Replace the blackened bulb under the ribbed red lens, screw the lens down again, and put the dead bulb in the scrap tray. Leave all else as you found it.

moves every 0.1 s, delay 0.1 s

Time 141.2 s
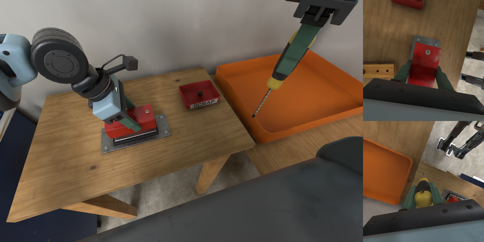C554 R548539307502600498440499420032e616515298 L470586313532594511531500405058e392522260

L500508500
L500506500
L500505500
L500505500
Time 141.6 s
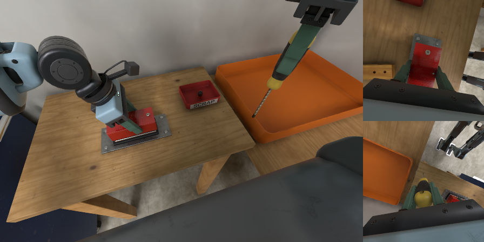C554 R548539307502600498440499420032e616515298 L470589313532594511531500405058e392524260

L500504500
hold
L500501500
hold
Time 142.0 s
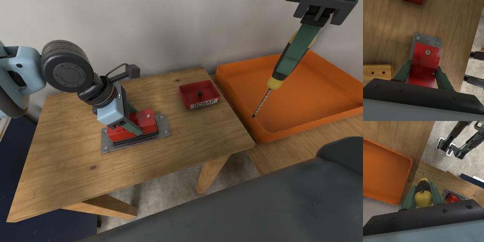C554 R548539307502600498440499420032e616515298 L470590313532594511531500405058e392524261

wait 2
L500500500
L500502499
L500505499
L500506500
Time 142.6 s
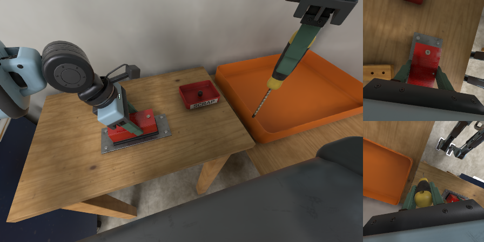C554 R548539307502600498440499420032e616515298 L470591313532594511531500405058e392525261

L500504500
L500502500500500499500
hold
hold
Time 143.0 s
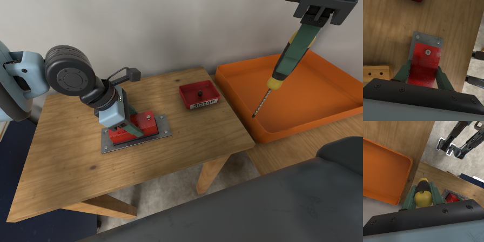C554 R548539307502600498440499420032e616515298 L470592313533594511531500405058e392526261

L500501500500500500522
hold
hold
hold
hold
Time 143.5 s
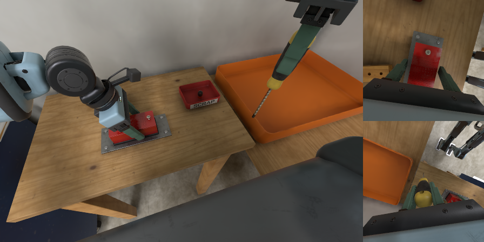C554 R548539307502600498440499420032e616515298 L470592313533594511531500405080e392526261

L500500500
L497491499
L492474497e493486490
R489500501500498500500 L482468492501498498500e483484479
R468501504500495500500 L468477486502494495500e469494465
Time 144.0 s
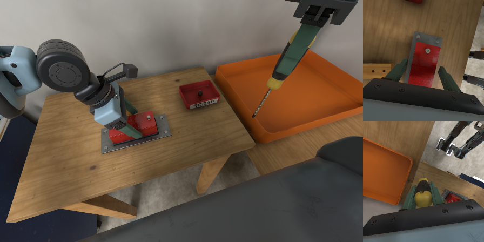C554 R548539307502600498440499420032e615514299 L467585312533594511531500405080e388521256

R451502506500493500500 L458487481503492492500e460505453
R444502507500491500500 L454491479504491491500e460510446
R445502507500491500500 L455492479504491492500
R446502507500491501500 L456491479504491492500
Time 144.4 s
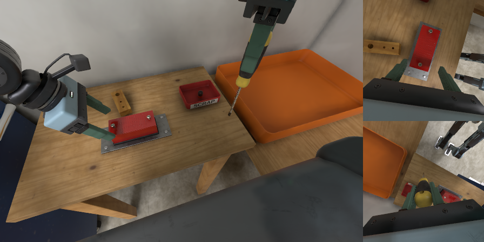C554 R527539310503600498450499413032e595510309 L450579303541589521543501410080e372525234

R446503507500491501500e449495513 L458492480503492492500
R445502507500492501500e449495509 L461493482503493493500
R445502507500492500500e449497506 L472495487502494495500
R446502507500491500500e448497502 L488498494
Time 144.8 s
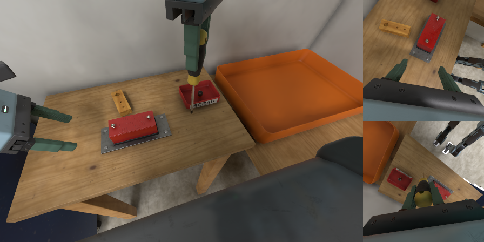C554 R503540313503600498461499408032e572508313 L432576295548582531554501416080e364531212

R448503508501491501500e449498499
R451503507501492501500e452500496
R464504505500494501500e465501496
R483508502
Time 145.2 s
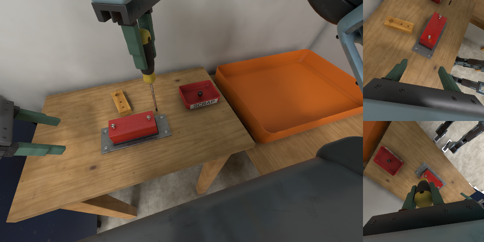C554 R481542316503600499474499404032e552508312 L430575294548582531555500416080e364531211

R497508501
R502507501
R501505501
R500503500
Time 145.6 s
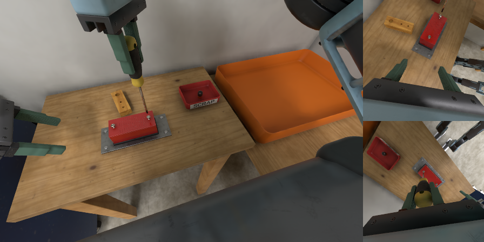C554 R479545317502600499475499403032e552510313 L430575294548582531555500416080e364531211

R500502500
hold
hold
hold
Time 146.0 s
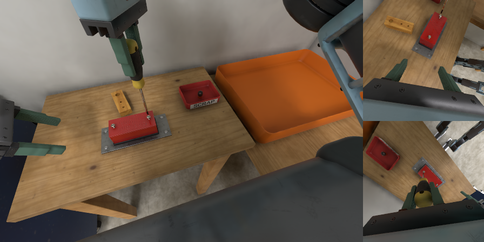C554 R479546317502600499475499403032e552510313 L430575294548582531555500416080e364531211

hold
R500502499
R501504498
R501505499
R500504500500502500500
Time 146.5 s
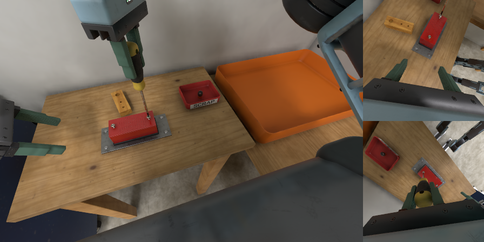C554 R479548316502600499475499403032e552511313 L430575294548582531555500416080e364531211

R500503500500508500500
R500501500500517500500
R500500500500531499500e502495498
R500500500500544499500
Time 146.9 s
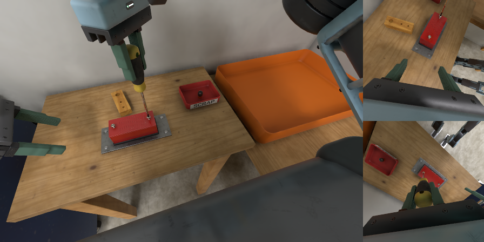C554 R479548316502600498450499414032e553510313 L430575294548582531555500416080e364531211

R500500500500550499500e504489496
R501500500500551499500
R501501500500551499500e505490496
R500501500500551499500
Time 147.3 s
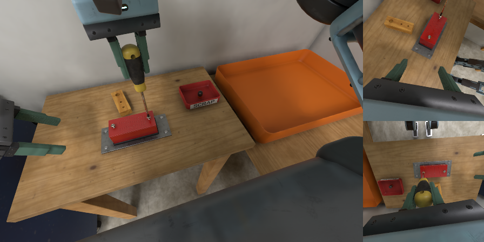C554 R479548316500600497404499473032e555506312 L430575294548582531555500416080e364531211

R500501500500551499500e503489495
R501502500500551499500
R501502501500551499500e504489495
R501502501500551499500
